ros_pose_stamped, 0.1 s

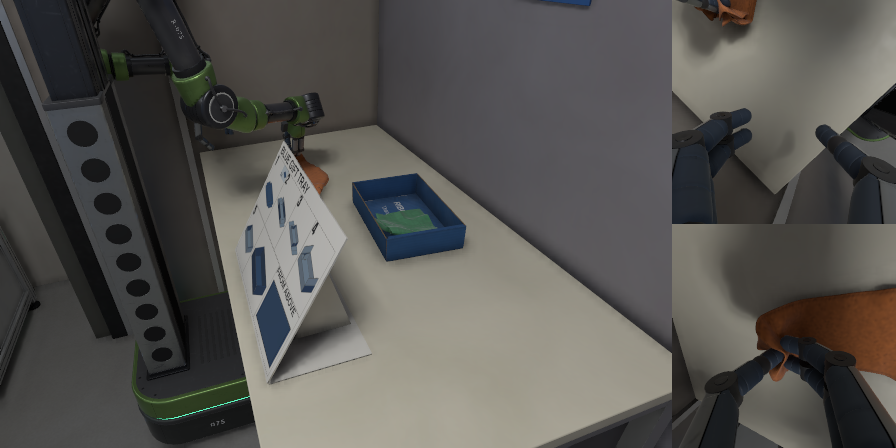R 413 146 49, -10 33 -94, 26 -90 -35, 0, tips 0 -9 146, 12 5 147, -12 6 147. L 189 205 112, 37 4 -93, -78 -52 -34, 66, tips 0 42 146, 12 -41 146, -12 -41 147. Base. Camera 156 -1223 625, 24 81 -53, 95 -30 -4
right_pose: {position: {x: 0.4127, y: 0.1465, z: 0.0487}, orientation: {x: -0.974, y: -0.140, z: 0.028, w: 0.175}}
right_gripper: {position: 0.0000}
right_thumb: {thumb_x: 0.0000, thumb_y: -0.0089, thumb_z: 0.1457}
right_index: {index_x: 0.0115, index_y: 0.0049, index_z: 0.1466}
right_middle: {middle_x: -0.0115, middle_y: 0.0057, middle_z: 0.1471}
left_pose: {position: {x: 0.1891, y: 0.2045, z: 0.1124}, orientation: {x: -0.858, y: 0.477, z: -0.157, w: 0.109}}
left_gripper: {position: 0.0660}
left_thumb: {thumb_x: 0.0000, thumb_y: 0.0420, thumb_z: 0.1457}
left_index: {index_x: 0.0115, index_y: -0.0412, index_z: 0.1464}
left_middle: {middle_x: -0.0115, middle_y: -0.0409, middle_z: 0.1465}
base: {forward: 0.0000, left: 0.0000, turn_left: 0.000}

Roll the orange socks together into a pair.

right_pose: {position: {x: 0.4164, y: 0.1350, z: 0.0471}, orientation: {x: -0.955, y: -0.137, z: 0.041, w: 0.262}}
right_thumb: {thumb_x: 0.0000, thumb_y: 0.0099, thumb_z: 0.1361}
right_index: {index_x: 0.0115, index_y: -0.0095, index_z: 0.1395}
right_middle: {middle_x: -0.0115, middle_y: -0.0099, middle_z: 0.1395}
left_gripper: {position: 0.0666}
left_index: {index_x: 0.0115, index_y: -0.0413, index_z: 0.1463}
left_middle: {middle_x: -0.0115, middle_y: -0.0410, middle_z: 0.1464}
base: {forward: 0.0000, left: -0.0001, turn_left: 0.000}
